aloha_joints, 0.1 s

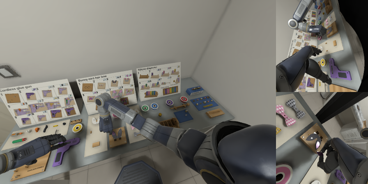R joints -25 45 -24 57 40 -109 -140, 409 107 61, 23 24 -94, -96 -8 -26, 4, tips 18 33 106, 18 60 108, 7 45 66, -10 42 58, -21 41 53. L joints 101 23 -50 121 67 -116 -82, 310 354 179, 27 17 -95, -43 90 4, 96, tips 15 12 123, 21 -106 124, 4 -106 125, -13 -107 122, -28 -104 102. Torso joints 626. Base. Camera 110 -19 688, 66 -18 -73, -26 -96 0
[1.756, 0.404, -0.866, 2.107, 1.164, -2.017, -1.427, 1.00, 0.015, 0.012, 0.123, 0.021, -0.106, 0.124, 0.004, -0.106, 0.125, -0.013, -0.107, 0.122, -0.028, -0.104, 0.102, -0.441, 0.790, -0.414, 0.994, 0.706, -1.898, -2.437, 0.04, 0.018, 0.033, 0.106, 0.018, 0.060, 0.108, 0.007, 0.045, 0.066, -0.010, 0.042, 0.058, -0.021, 0.041, 0.053, 0.626, 0.000, 0.000, 0.000]

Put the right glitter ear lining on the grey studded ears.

[1.756, 0.404, -0.866, 2.107, 1.164, -2.016, -1.427, 1.00, 0.015, 0.012, 0.123, 0.021, -0.106, 0.124, 0.004, -0.106, 0.125, -0.013, -0.107, 0.122, -0.028, -0.104, 0.102, -0.438, 0.830, -0.543, 0.962, 0.692, -2.000, -2.607, 0.00, 0.018, 0.035, 0.104, 0.018, 0.055, 0.106, 0.007, 0.045, 0.066, -0.011, 0.042, 0.058, -0.021, 0.041, 0.052, 0.626, 0.000, 0.000, 0.000]
